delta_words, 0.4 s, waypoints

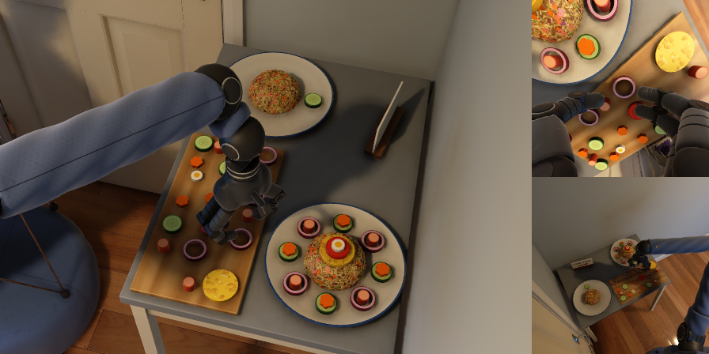R -26 1117 714, 0 100 0, -86 0 -51, 46, tips 0 -35 158, 15 33 160, -15 34 160. Base. Camera 1181, 1 80 60, 100 -2 0

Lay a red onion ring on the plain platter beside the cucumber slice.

R left 1 down 13 near 5 tipaway 0i500499500m500499500 B500500500
